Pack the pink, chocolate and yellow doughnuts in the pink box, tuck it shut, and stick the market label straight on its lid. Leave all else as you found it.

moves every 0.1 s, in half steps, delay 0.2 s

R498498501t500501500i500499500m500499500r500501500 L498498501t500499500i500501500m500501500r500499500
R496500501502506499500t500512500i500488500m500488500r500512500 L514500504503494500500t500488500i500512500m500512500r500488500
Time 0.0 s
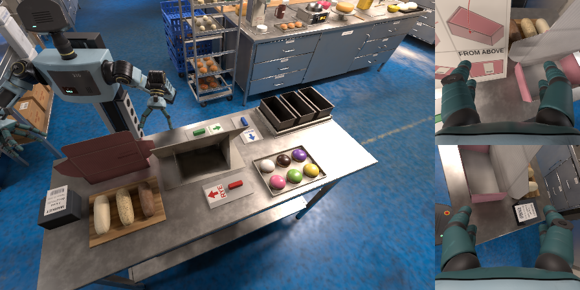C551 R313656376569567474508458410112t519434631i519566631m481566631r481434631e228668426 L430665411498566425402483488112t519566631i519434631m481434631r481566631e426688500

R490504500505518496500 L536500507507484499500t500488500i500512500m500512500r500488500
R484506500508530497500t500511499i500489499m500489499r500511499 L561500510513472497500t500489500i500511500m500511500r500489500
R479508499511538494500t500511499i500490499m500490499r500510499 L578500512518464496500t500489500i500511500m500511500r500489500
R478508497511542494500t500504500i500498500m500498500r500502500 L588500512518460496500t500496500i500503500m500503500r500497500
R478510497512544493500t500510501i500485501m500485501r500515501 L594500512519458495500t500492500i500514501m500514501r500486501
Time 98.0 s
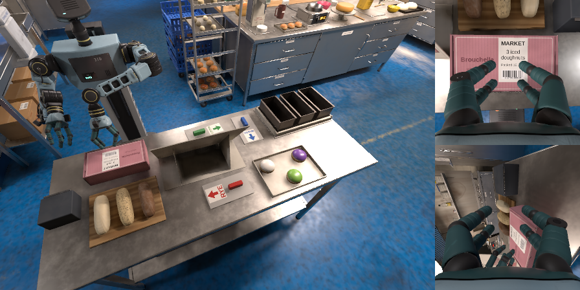C551 R326673392530547417484588544048t519467631i519532631m481531631r481468631e260700464 L376677397515585449405498468036t518526631i519474631m481474631r481526631e420626478

R479482489e482486484 L587450564485508507500e586492603
R480484491e477484480 L575458556487506506500
R482488494e477482480 L556468545491504505500
Re484488487 L535480528
hold
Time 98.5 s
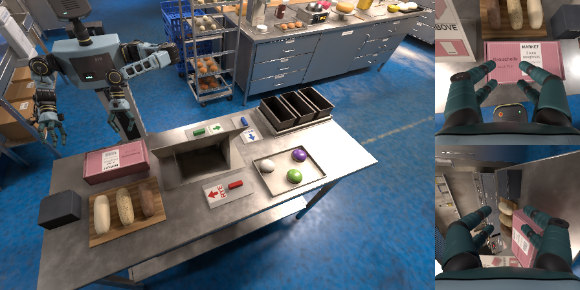C551 R322669390530547417484588544050t519467631i519533631m481533631r481467631e257698462 L394666410509579439404490474036t518526631i519474631m481474631r481526631e440623498

R497498500 L505496503500500500500
hold
hold
hold
hold
hold
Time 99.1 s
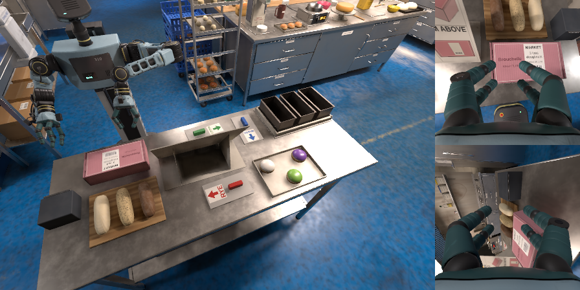C551 R320669389530547417484588544050t519467631i519533631m481533631r481467631e255696460 L397664412507578438404489474036t518526631i519474631m481474631r481526631e443623504

R498498504
hold
hold
hold
hold
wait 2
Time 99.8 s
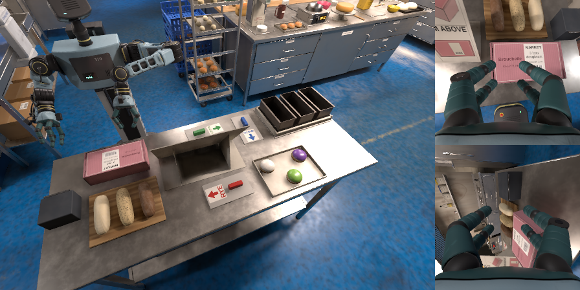C551 R320669390530547417484588544050t519467631i519533631m481533631r481467631e255696460 L397664412507578438404489474036t518526631i519474631m481474631r481526631e443623504

hold
hold
hold
hold
hold
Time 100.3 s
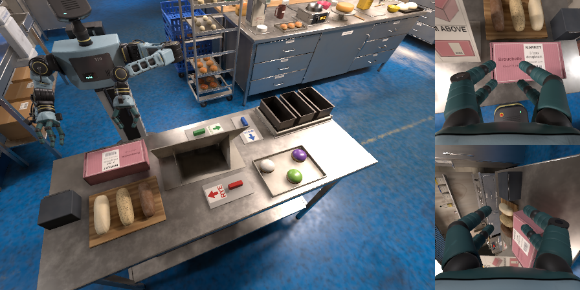C551 R320669390530547417484588544050t519467631i519533631m481533631r481467631e255696460 L397664412507578438404489474036t518526631i519474631m481474631r481526631e443623504

done
